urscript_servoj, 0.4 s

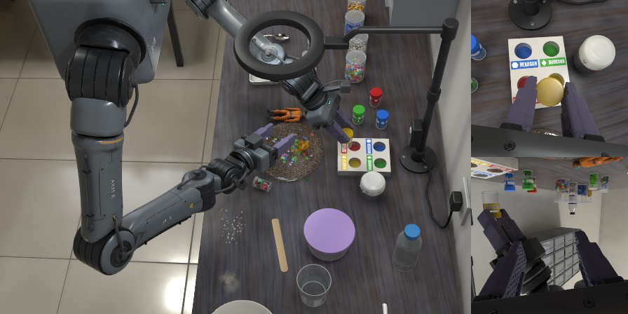R joints -9 36 -55 105 5 5 4, 329 8 146, 59 77 -23, -81 56 -17, 59. L joints 10 19 -49 98 6 -60 -147, 493 43 119, 59 -15 -79, -25 -97 0, 31. Torso joints 527. Base. Camera 421 -1015 1498, -12 57 -81, 99 10 -8
servoj([-0.1524, 0.6229, -0.9519, 1.8347, 0.0913, 0.0847, 0.0736]) # right
rq_move(94) # right
servoj([0.1732, 0.3257, -0.8505, 1.7036, 0.1078, -1.0387, -2.5653]) # left
rq_move(170) # left
set_torso([0.527])
set_base([0.000, 0.000, 0.0000])

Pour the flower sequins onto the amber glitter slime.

servoj([-0.1514, 0.6204, -0.9526, 1.8295, 0.0909, 0.0893, 0.0734]) # right
servoj([0.2594, 0.2038, -0.8888, 1.4592, 0.1324, -0.9940, -2.5286]) # left
rq_move(253) # left
